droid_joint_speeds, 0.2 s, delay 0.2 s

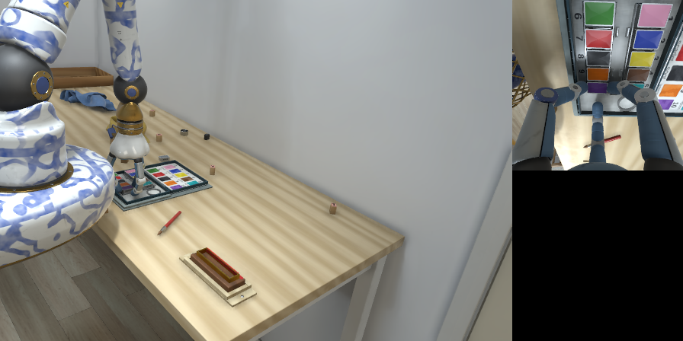R joints -32 33 -10 142 46 8 6, 316 109 25, 0 0 -100, 88 -47 0, 32, tips 0 -25 146, 20 12 146, -20 12 145. Torso joints 572. Base. Camera -121 -761 517, 65 65 -40, 74 -67 12

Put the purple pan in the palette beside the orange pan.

[0.01, 0.00, 0.00, 0.00, 0.00, 0.00, 0.00, 0.75, 0.000, -0.008, 0.001, 0.006, 0.004, 0.001, -0.006, 0.004, -0.002, 0.000, 0.000, 0.000, 0.00]
